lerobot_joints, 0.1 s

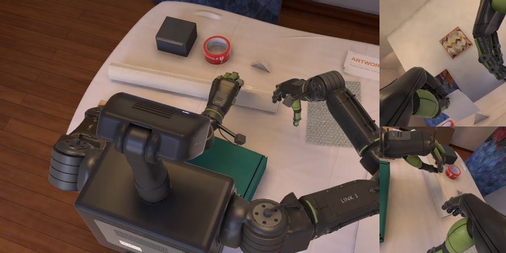R joints 75 51 -78 97 90 -59 -4, 504 -167 180, -14 3 -99, 65 75 -7, 85, tips 15 -3 124, 21 97 126, 4 97 125, -13 97 122, -27 98 106. L joints 46 21 -82 106 -44 -76 89, 540 -10 190, 82 -8 -57, -57 5 -82, 0, tips 15 -42 124, 21 -52 125, 4 -54 125, -12 -50 121, -28 -50 109. Torso joints 420. Base. Camera -295 -259 1353, 47 24 -85, 36 -93 -7
{"right_j1.pos": 74.8, "right_j2.pos": 50.9, "right_j3.pos": -77.6, "right_j4.pos": 96.8, "right_j5.pos": 89.6, "right_j6.pos": -59.0, "right_j7.pos": -4.1, "right_grip.pos": 89, "right_thumb_x.pos": 14.9, "right_thumb_y.pos": -3.4, "right_thumb_z.pos": 124.3, "right_index_x.pos": 20.7, "right_index_y.pos": 96.7, "right_index_z.pos": 125.7, "right_middle_x.pos": 3.8, "right_middle_y.pos": 96.9, "right_middle_z.pos": 125.2, "right_ring_x.pos": -12.8, "right_ring_y.pos": 97.2, "right_ring_z.pos": 122.0, "right_little_x.pos": -27.3, "right_little_y.pos": 97.8, "right_little_z.pos": 105.7, "left_j1.pos": 46.1, "left_j2.pos": 20.8, "left_j3.pos": -82.1, "left_j4.pos": 105.6, "left_j5.pos": -43.6, "left_j6.pos": -75.6, "left_j7.pos": 88.6, "left_grip.pos": 0, "left_thumb_x.pos": 15.1, "left_thumb_y.pos": -41.8, "left_thumb_z.pos": 123.7, "left_index_x.pos": 20.9, "left_index_y.pos": -52.3, "left_index_z.pos": 125.0, "left_middle_x.pos": 3.7, "left_middle_y.pos": -53.7, "left_middle_z.pos": 124.8, "left_ring_x.pos": -12.0, "left_ring_y.pos": -50.2, "left_ring_z.pos": 120.8, "left_little_x.pos": -28.1, "left_little_y.pos": -50.5, "left_little_z.pos": 109.3, "t1.pos": 419.7, "forward.pos": 0.0, "left.pos": 0.0, "turn_left.pos": 0.0}

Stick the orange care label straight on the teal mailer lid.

{"right_j1.pos": 74.7, "right_j2.pos": 50.9, "right_j3.pos": -77.6, "right_j4.pos": 96.8, "right_j5.pos": 89.6, "right_j6.pos": -58.9, "right_j7.pos": -4.1, "right_grip.pos": 89, "right_thumb_x.pos": 15.1, "right_thumb_y.pos": -3.3, "right_thumb_z.pos": 124.0, "right_index_x.pos": 20.7, "right_index_y.pos": 96.4, "right_index_z.pos": 125.7, "right_middle_x.pos": 3.8, "right_middle_y.pos": 96.7, "right_middle_z.pos": 125.2, "right_ring_x.pos": -12.8, "right_ring_y.pos": 97.0, "right_ring_z.pos": 122.1, "right_little_x.pos": -27.3, "right_little_y.pos": 98.1, "right_little_z.pos": 106.1, "left_j1.pos": 46.1, "left_j2.pos": 20.9, "left_j3.pos": -82.1, "left_j4.pos": 105.6, "left_j5.pos": -43.6, "left_j6.pos": -75.5, "left_j7.pos": 88.6, "left_grip.pos": 0, "left_thumb_x.pos": 15.2, "left_thumb_y.pos": -51.0, "left_thumb_z.pos": 120.6, "left_index_x.pos": 20.4, "left_index_y.pos": -43.7, "left_index_z.pos": 121.2, "left_middle_x.pos": 3.9, "left_middle_y.pos": -49.8, "left_middle_z.pos": 122.7, "left_ring_x.pos": -12.4, "left_ring_y.pos": -50.5, "left_ring_z.pos": 121.0, "left_little_x.pos": -28.0, "left_little_y.pos": -49.9, "left_little_z.pos": 109.2, "t1.pos": 419.7, "forward.pos": 0.1, "left.pos": 0.0, "turn_left.pos": 0.0}
